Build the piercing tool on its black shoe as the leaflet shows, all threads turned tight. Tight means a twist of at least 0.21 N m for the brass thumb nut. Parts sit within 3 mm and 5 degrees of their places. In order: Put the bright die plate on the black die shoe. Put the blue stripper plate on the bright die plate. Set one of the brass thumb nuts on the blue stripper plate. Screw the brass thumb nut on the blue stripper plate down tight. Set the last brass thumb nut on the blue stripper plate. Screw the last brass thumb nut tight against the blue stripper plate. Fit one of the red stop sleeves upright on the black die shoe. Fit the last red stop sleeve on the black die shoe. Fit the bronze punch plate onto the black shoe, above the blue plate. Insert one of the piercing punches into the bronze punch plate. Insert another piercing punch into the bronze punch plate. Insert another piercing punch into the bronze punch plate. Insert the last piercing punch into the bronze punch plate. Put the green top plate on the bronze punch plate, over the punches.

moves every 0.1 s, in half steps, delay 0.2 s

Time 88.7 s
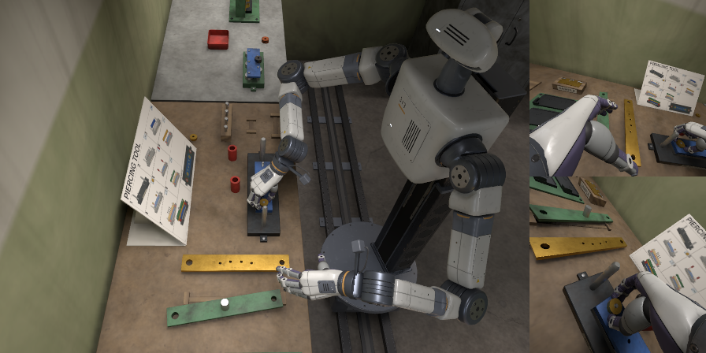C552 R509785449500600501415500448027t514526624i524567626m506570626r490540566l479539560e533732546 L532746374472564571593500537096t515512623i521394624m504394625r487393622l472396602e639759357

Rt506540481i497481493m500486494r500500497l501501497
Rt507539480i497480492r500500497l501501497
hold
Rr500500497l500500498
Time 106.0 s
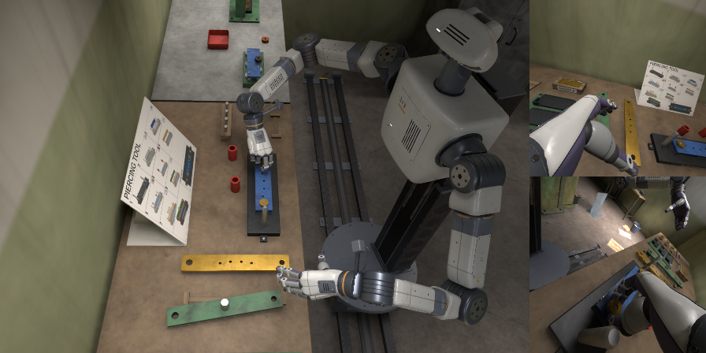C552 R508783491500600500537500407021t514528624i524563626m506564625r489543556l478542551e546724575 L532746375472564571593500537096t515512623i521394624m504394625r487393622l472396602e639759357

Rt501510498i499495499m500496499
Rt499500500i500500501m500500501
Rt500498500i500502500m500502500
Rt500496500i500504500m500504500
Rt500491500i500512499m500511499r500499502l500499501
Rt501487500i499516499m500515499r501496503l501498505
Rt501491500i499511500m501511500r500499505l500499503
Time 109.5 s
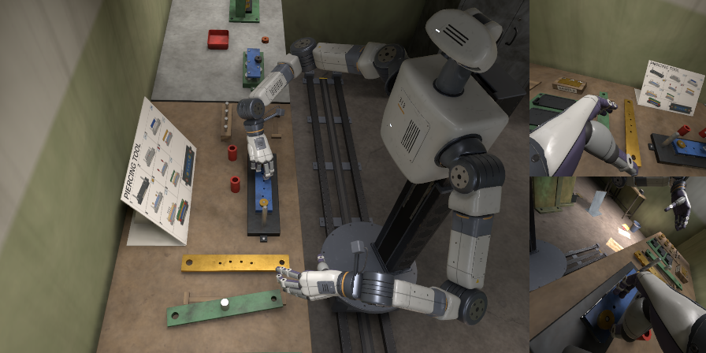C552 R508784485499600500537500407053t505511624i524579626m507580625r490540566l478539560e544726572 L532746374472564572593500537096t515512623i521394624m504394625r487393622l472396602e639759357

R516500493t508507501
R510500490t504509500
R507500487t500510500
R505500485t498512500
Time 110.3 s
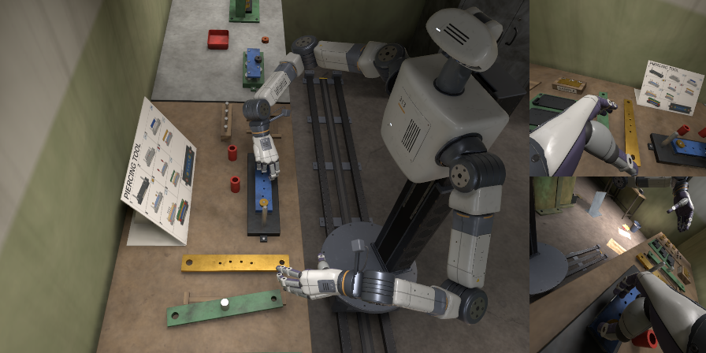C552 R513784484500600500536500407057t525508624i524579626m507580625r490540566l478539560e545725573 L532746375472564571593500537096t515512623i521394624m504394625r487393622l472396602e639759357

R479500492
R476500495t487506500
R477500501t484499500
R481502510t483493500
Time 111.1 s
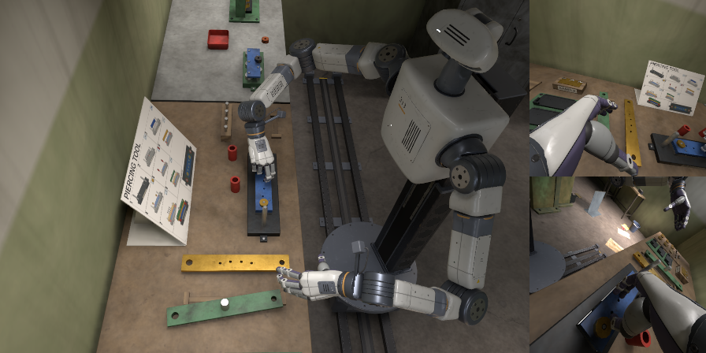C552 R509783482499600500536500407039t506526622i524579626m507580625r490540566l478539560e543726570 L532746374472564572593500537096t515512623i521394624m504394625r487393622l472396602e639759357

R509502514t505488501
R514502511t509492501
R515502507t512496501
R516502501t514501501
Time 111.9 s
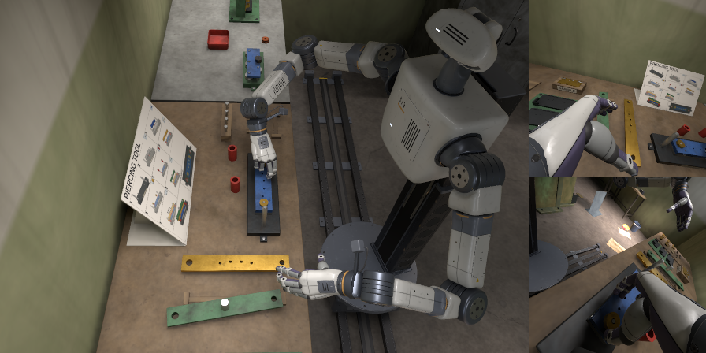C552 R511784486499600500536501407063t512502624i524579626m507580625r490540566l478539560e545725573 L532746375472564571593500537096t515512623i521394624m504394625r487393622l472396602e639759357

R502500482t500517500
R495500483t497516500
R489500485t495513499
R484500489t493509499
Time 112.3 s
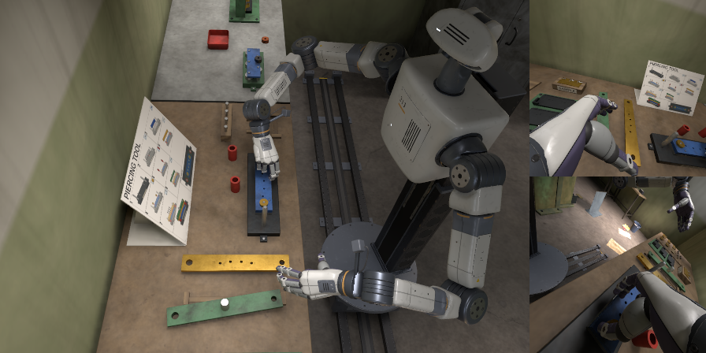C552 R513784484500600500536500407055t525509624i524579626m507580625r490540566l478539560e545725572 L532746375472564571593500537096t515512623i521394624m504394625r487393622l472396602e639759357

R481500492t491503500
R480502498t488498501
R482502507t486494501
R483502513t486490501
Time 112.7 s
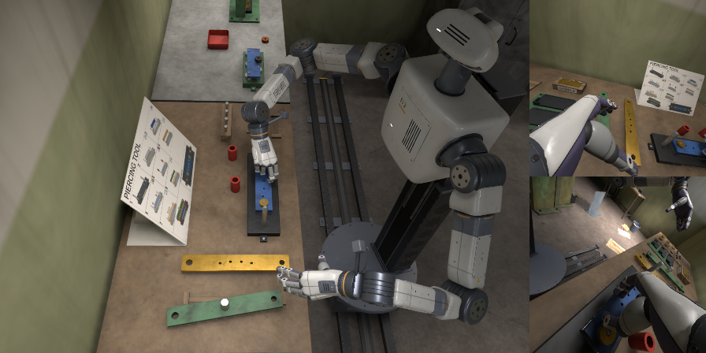C552 R512784481500600500536500407039t525525623i524579626m507580625r490540566l478539560e543726570 L532746374472564571593500537096t515512623i521394624m504394625r487393622l472396602e639759357

R486504518t488486501
R490504518t493482501
R496504520t498480501
R504504521t503481501
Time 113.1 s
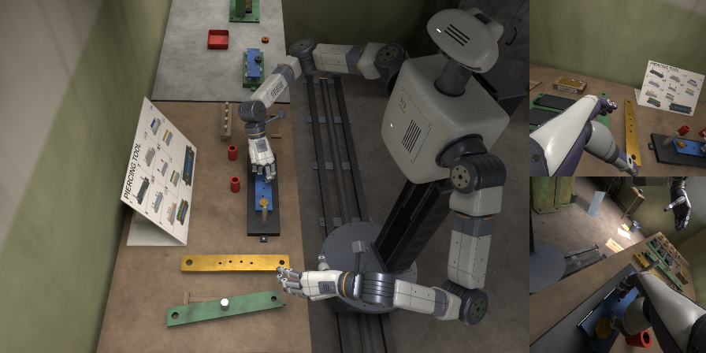C552 R509784482499600500536500407038t508527623i524579626m507580625r490540566l478539560e543726570 L532746374472564572593500537096t515512623i521394624m504394625r487393622l472396602e639759357

R509504518t507485501
R514502511t511492501
R516500503t510499501
R515500499t509504501
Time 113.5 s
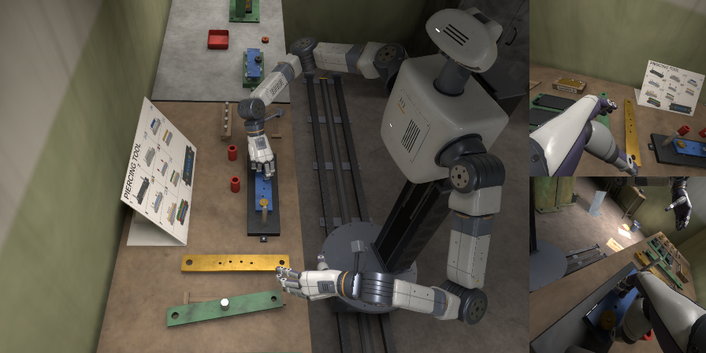C552 R509784485499600500536500407058t506507623i524579626m507580625r490540566l478539560e544726572 L532746374472564572593500537096t515512623i521394624m504394625r487393622l472396602e639759357

R513500495t507508501
R514500491t506511501
R511500488t505514500
R505500485t502516500
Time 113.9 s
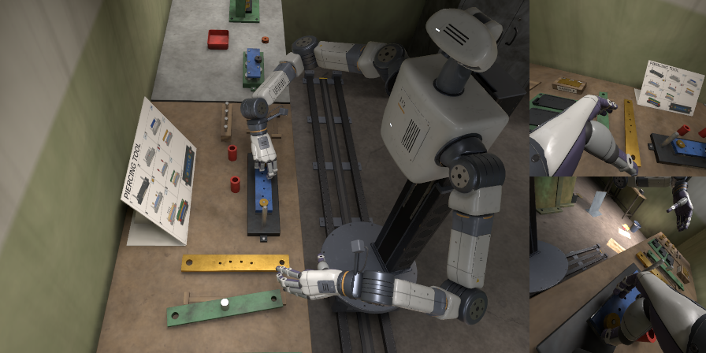C552 R512784486499600500536500407064t515501624i524579626m507580625r490540566l478539560e545725573 L532746375472564571593500537096t515512623i521394624m504394625r487393622l472396602e639759357

R500500482t499517500
R494500480t495517499e488498487
R487498483t493515499
R484498489t491511499
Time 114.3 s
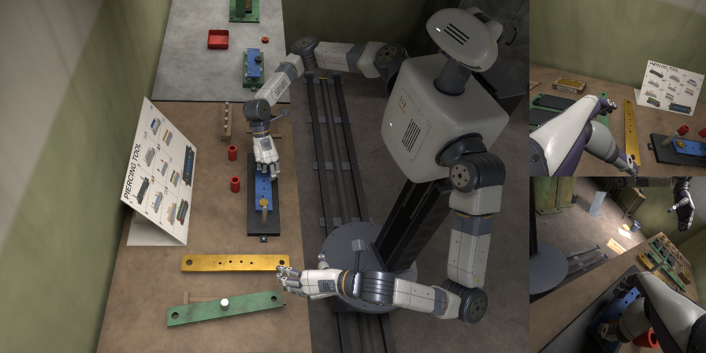C552 R514784483500600500536500407054t525511624i524579626m507580625r490540566l478539560e544726572 L532746375472564571593500537096t515512623i521394624m504394625r487393622l472396602e639759357

R479498492
R478500498t487502500
R479502504t487496500
R483502511t488491501
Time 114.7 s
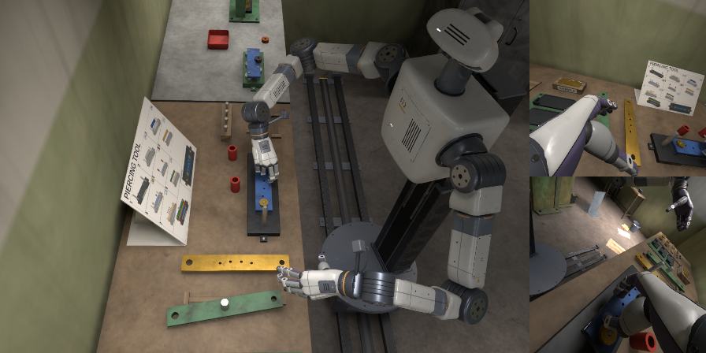C552 R512784481500600500536500407038t521527623i524579626m507580625r490540566l478539560e543726570 L532746374472564571593500537096t515512623i521394624m504394625r487393622l472396602e639759357

R487504516t491487501
R491504514t495484502
R496504511t500482502
Rt504483502
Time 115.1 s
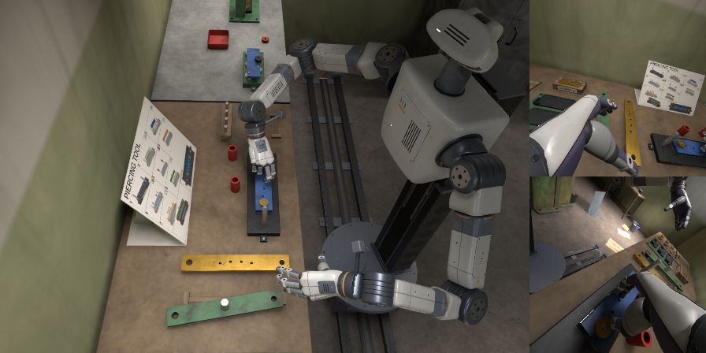C552 R509784482499600500536500407038t507526622i524579626m507580625r490540566l478539560e543726570 L532746374472564572593500537096t515512623i521394624m504394625r487393622l472396602e639759357

Rt507487501
Rt510490501
Rt511494501
Rt512498501
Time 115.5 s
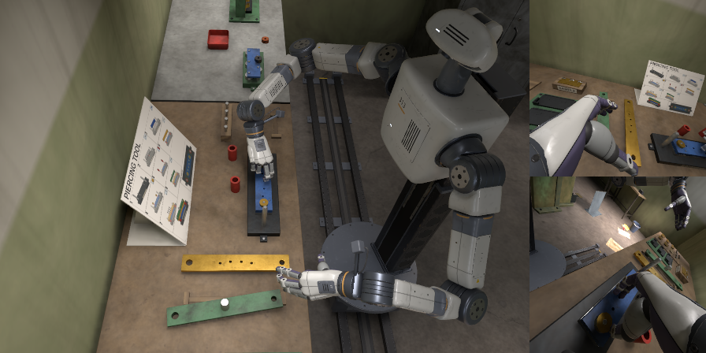C552 R508784483499600500537500407055t506510624i524579626m507580625r490540566l478539560e543726570 L532746374472564572593500537096t515512623i521394624m504394625r487393622l472396602e639759357

Rt512502500
Rt512505500
Rt512507500
Rt512509500
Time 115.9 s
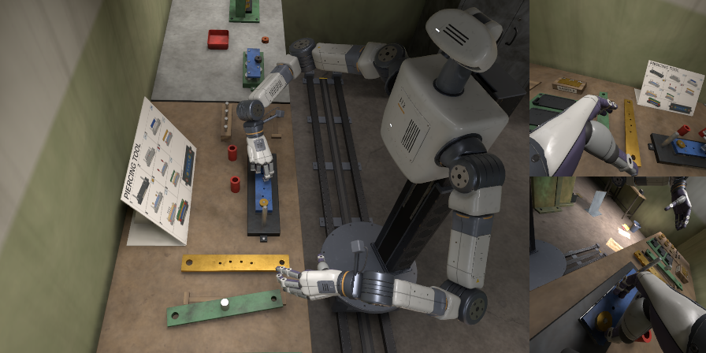C552 R508784483499600500537500407060t511505624i524579626m507580625r490540566l478539560e543726570 L532746374472564571593500537096t515512623i521394624m504394625r487393622l472396602e639759357

Rt512511500
Rt512512500
R508500500t512513500
R511500504t513514500
R512500509t513515500
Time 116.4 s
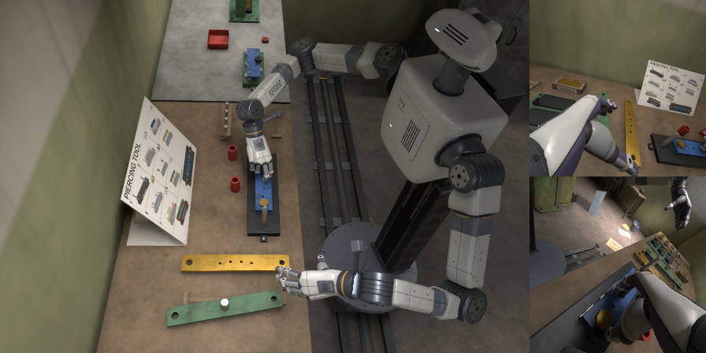C552 R507784484499600500537500407058t512507624i524579626m507580625r490540566l478539560e543726570 L531746375472564571593500537096t515512623i521394624m504394625r487393622l472396602e639759357

R516502510t513516500
R521502506t514516499
R524500503t513517499
R523500497t511519498
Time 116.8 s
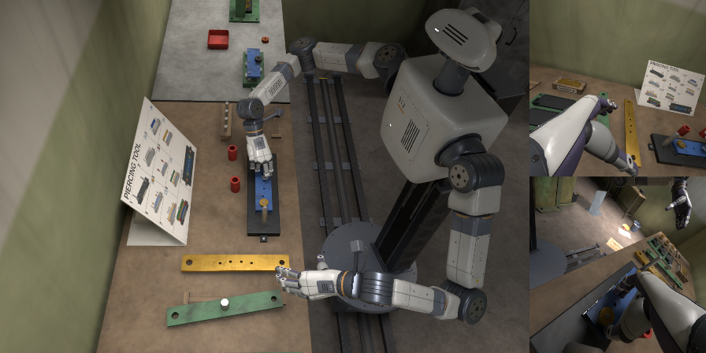C552 R508784486499600500537501407056t514508624i524579626m507580625r490540566l478539560e544725572 L531746375472564571593500537096t515512623i521394624m504394625r487393622l472396602e639759357

R519498490t504519498
R511500486t498514498
R505500487t495507499
R502502488t495499501
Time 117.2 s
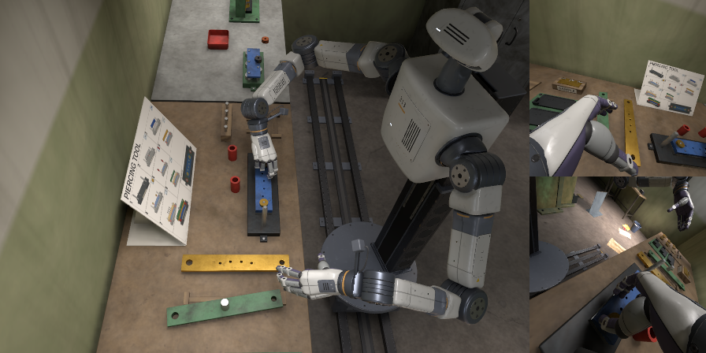C552 R512784486500600500536500407044t528521624i524579626m507580625r490540566l478539560e545725573 L532746375472564571593500537096t515512623i521394624m504394625r487393622l472396602e639759357

R500500490t493494501
R498500489t491492502
R492500488t490491501
R486502489t488491501
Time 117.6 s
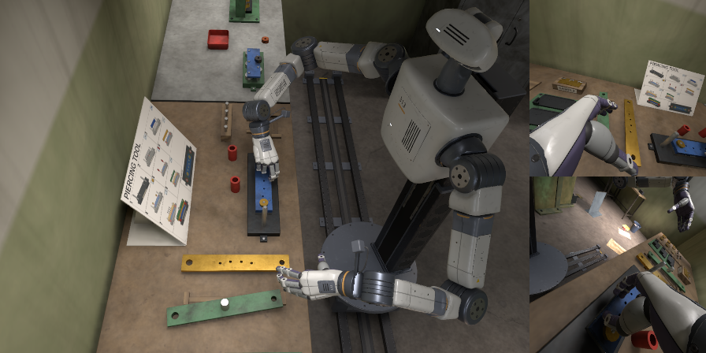C552 R513784483500600500536500407039t525526623i524579626m507580625r490540566l478539560e545726572 L532746375472564571593500537096t515512623i521394624m504394625r487393622l472396602e639759357

R481502494t486491500
R477502501t485489500
R478502510t485486500
R479504514t488483500
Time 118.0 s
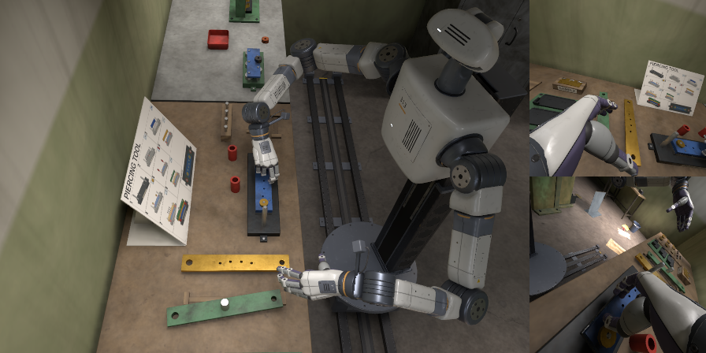C552 R513784481500600500536500407041t521524624i524579626m507580625r490540566l478539560e543726570 L532746374472564572593500537096t515512623i521394624m504394625r487393622l472396602e639759357

R486504518t494481500
R492504519t500481500
R498504520t504485500
R499504522t507484501
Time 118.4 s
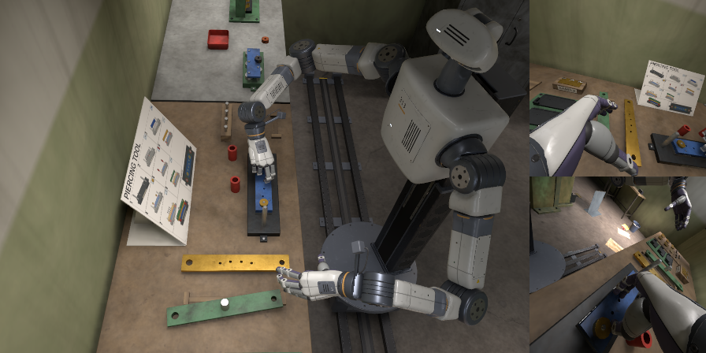C552 R509784482499600500536500407047t505517623i524579626m507580625r490540566l478539560e543726570 L532746374472564572593500537096t515512623i521394624m504394625r487393622l472396602e639759357

R505504524t509483501
R509504524t512482501
R514504521t515480501
R517504518t517479502
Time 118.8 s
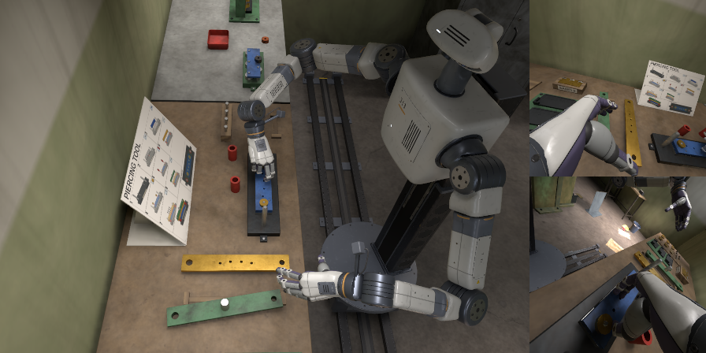C552 R509784483499600499537500407045t503519623i524579626m507580625r490540566l478539560e544726571 L532746374472564572593500537096t515512623i521394624m504394625r487393622l472396602e639759357

R520504514t520479502
R522504513t524479501
R520504510t527481501
R519504508t530483501
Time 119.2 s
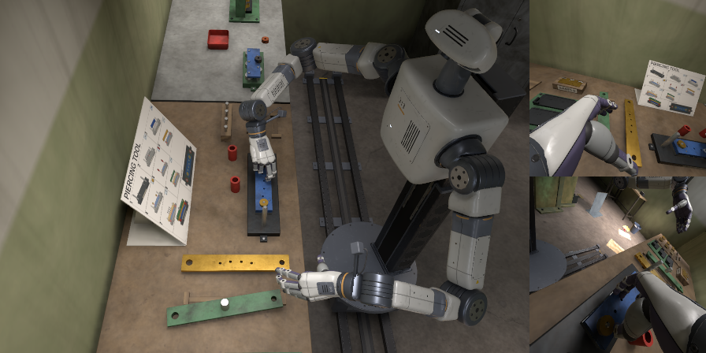C552 R510784483498600499538500407048t499516623i524579626m507580625r490540566l478539560e544726572 L531747374472564572593500537096t515512623i521394624m504394625r487393622l472396602e639759357

R515504505t531485501
R514504503t532488501
R509504504t534491500
R505504505t534494500
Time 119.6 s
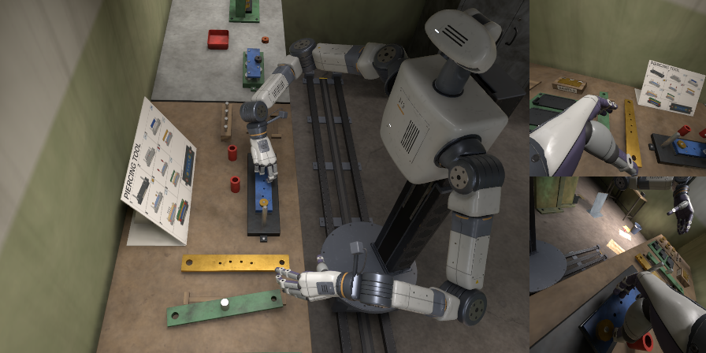C552 R511784481498600499538500408055t499510623i524579626m507580625r490540566l478539560e544726571 L531747374472564572593500537096t515512623i521394624m504394625r487393622l472396602e639759357

R503504507t533497500
R502504511t531499499
R503504515t529501499
R503506517t528502499
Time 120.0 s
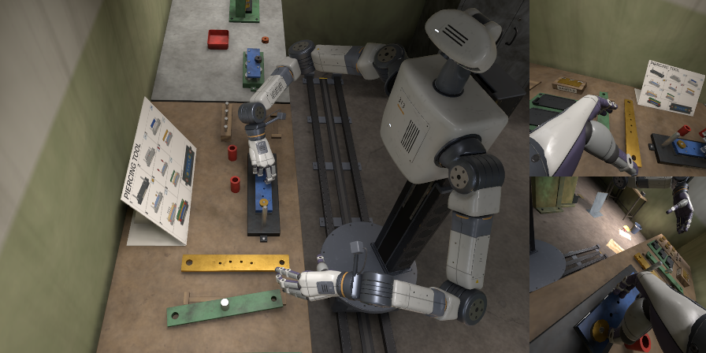C552 R509784480498600499538500408058t508507623i524579626m507580625r490540566l478539560e543727569 L531746374472564572593500537096t515512623i521394624m504394625r487393622l472396602e639759357

R500506520t526501499
R501506523t525500499
R506506528
R514506531t521495499e512488523
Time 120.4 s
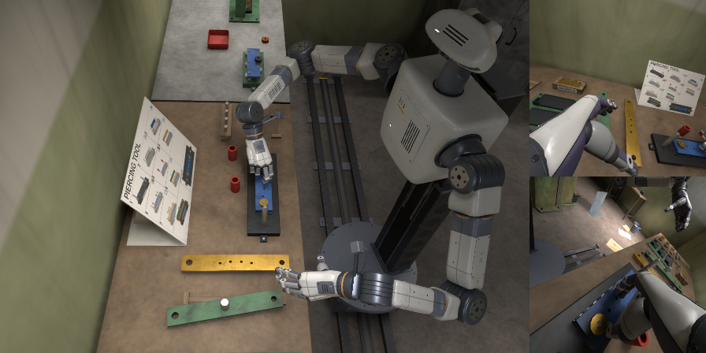C552 R507784481498600499538500408051t515514624i524579626m507580625r490540566l478539560e542727568 L531746374472564572593500537096t515512623i521394624m504394625r487393622l472396602e639759357

R522506531t521491500
R526506532t521488500
R524506540t522485500
R519506547t524482500
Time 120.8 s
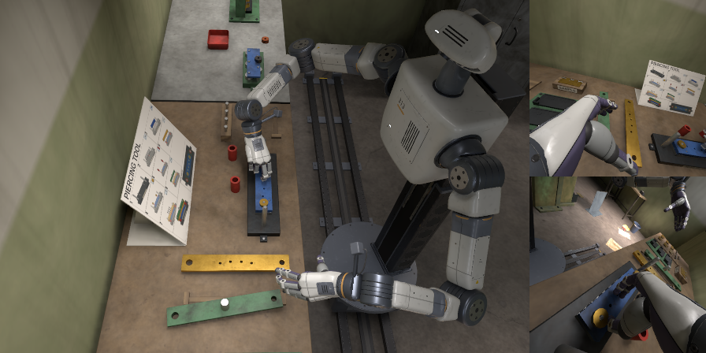C552 R506784483498600499538500407042t514523623i524579626m507580625r490540566l478539560e543725570 L531747374472564572593499537096t515512623i521394624m504394625r487393622l472396602e639759357

R510508549t526478501
R504510548t528473501
Rt525481499
Rt496499500
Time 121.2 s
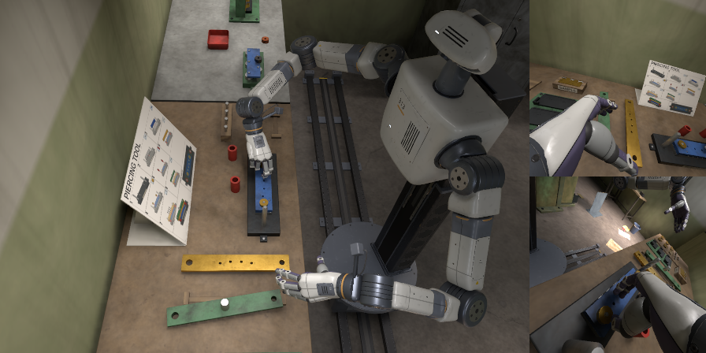C552 R507783487498600499538500407046t512518624i524579626m507580625r490540566l478539560e545724573 L531747373472564572593500537096t515512623i521394624m504394625r487393622l472396602e639759357

Rt493500500
Rt490501500
Rt490505500i500492500m500493500
Rt492512500i500488500m500488500
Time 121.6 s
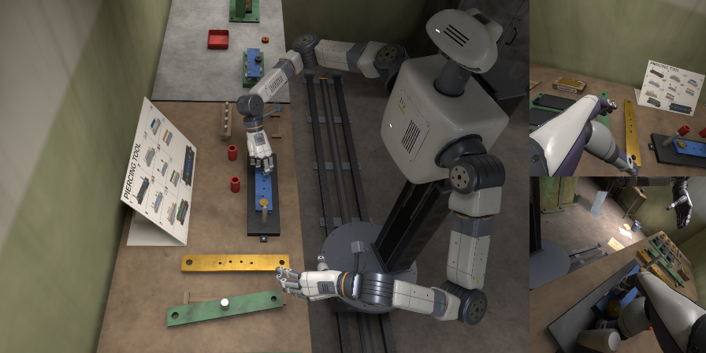C552 R508785491500600501537501407056t527509625i524579626m507580625r490540566l478539560e546724575 L532746374472564572593500537096t515512623i521394624m504394625r487393622l472396602e639759357

Rt495512500i500487500m500488500
Rt498512500i500488500m500488500
Rt499511500i500493500m500495500
Rt500511500i500498499m500495500
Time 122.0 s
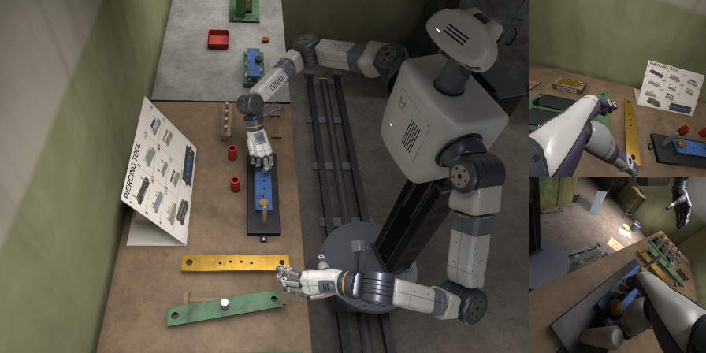C552 R508785491500600500536500407032t516520625i524567626m507568625r490540566l478539560e546724575 L532746374472564572593500537096t515512623i521394624m504394625r487393622l472396602e639759357

Rt500504498i499494498m500497498l500500499
Rt502520493i498486495m499489495r500500498l500500498
Rt504533485i497478492m499482491r500500497l501500497
Rt504538483i496477491m499480491r500500497
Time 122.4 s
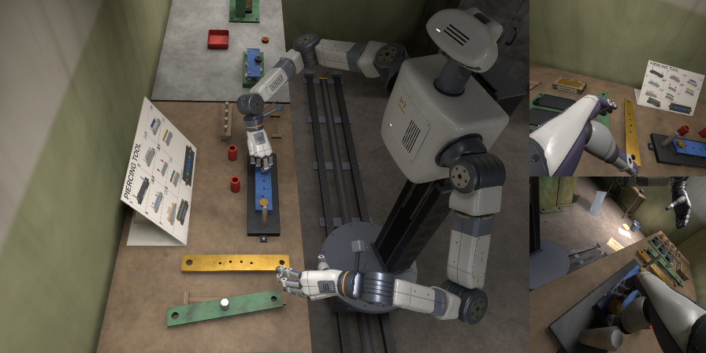C552 R508785491500600500536500407024t515526625i524565626m507565626r490540566l478539560e546724575 L532746374472564571593500537096t515512623i521394624m504394625r487393622l472396602e639759357

Rt505539481i495477490m499480490r500500497l501501497
Rr500500497
Rt505537483m498481491r500500497l500500498
R498500502500508500500t504534485i500478492m499483492r500500497l500500498
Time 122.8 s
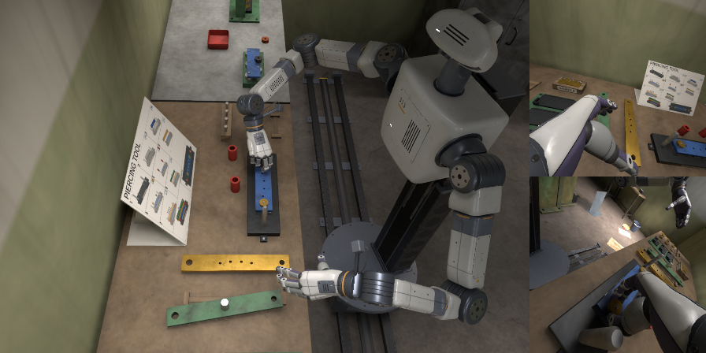C552 R508785491500600500536500407021t515528624i523563626m507563625r490540563l479540556e546724575 L532746374472564571593500537096t515512623i521394624m504394625r487393622l472396602e639759357

R496500501502540500500t504533486i500479492l500500498
R498500500500566500500t503532487i499480492m501485493r500501497l500501498
R500498500500550502500t503530488i496482493m500486493l500501498
Rt505528489i497484494m499486494
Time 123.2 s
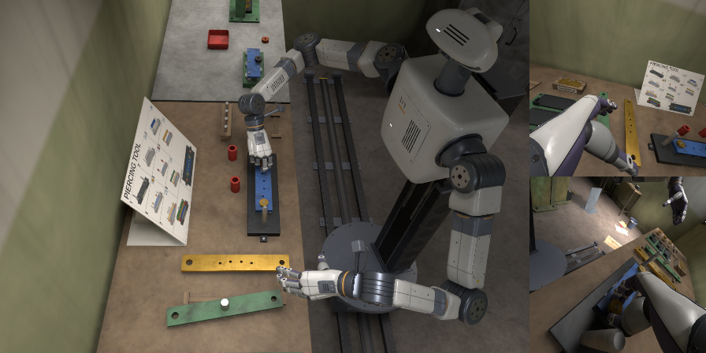C552 R508785491500600501526501403020t515527624i525562626m506563625r490540559l479540554e548723577 L532746374472564572593500537096t515512623i521394624m504394625r487393622l472396602e639759357

R496498499500504500500t507527490r499501499l500501499
Rt507526491m499486494l500501499
R498498502t507527490r500501499
R498498502500504502500t506528490r500502499
